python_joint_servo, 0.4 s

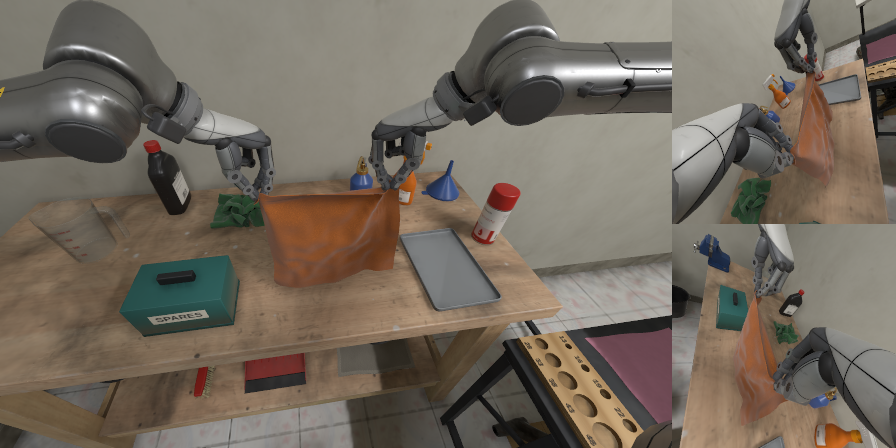R joints 97 83 -75 135 97 -52 26, 524 -164 470, 0 0 -100, 62 79 0, 0, tips 18 45 133, 25 57 135, 7 58 135, -11 47 60. L joints 86 66 -59 134 85 -65 41, 524 72 470, 1 0 -100, -62 78 -1, 0, tips 18 -49 132, 27 -61 136, 6 -55 132, -11 -47 60. Torso joints 750. Base. Head -8 42. Camera 138 -12 734, 73 -10 -67, -14 -99 0
right.servo_j([1.689, 1.448, -1.316, 2.355, 1.693, -0.905, 0.447])
right.gripper.move(0.000)
right.move_thumb(0.018, 0.045, 0.133)
right.move_index(0.025, 0.057, 0.135)
right.move_middle(0.007, 0.058, 0.135)
right.move_ring(-0.011, 0.047, 0.060)
left.servo_j([1.502, 1.149, -1.031, 2.343, 1.482, -1.135, 0.720])
left.gripper.move(0.000)
left.move_thumb(0.018, -0.049, 0.132)
left.move_index(0.027, -0.061, 0.136)
left.move_middle(0.006, -0.055, 0.132)
left.move_ring(-0.011, -0.047, 0.060)
torso.move(0.750)
base.move(0.000, 0.000, 0.000)
head.move(-0.138, 0.734)

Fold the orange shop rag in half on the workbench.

right.servo_j([1.718, 1.462, -1.289, 2.358, 1.747, -0.934, 0.440])
right.move_thumb(0.019, 0.058, 0.128)
right.move_index(0.023, 0.050, 0.133)
right.move_middle(0.006, 0.052, 0.131)
left.servo_j([1.534, 1.160, -1.006, 2.347, 1.534, -1.155, 0.726])
left.move_thumb(0.018, -0.060, 0.128)
left.move_index(0.024, -0.050, 0.132)
left.move_middle(0.006, -0.053, 0.132)
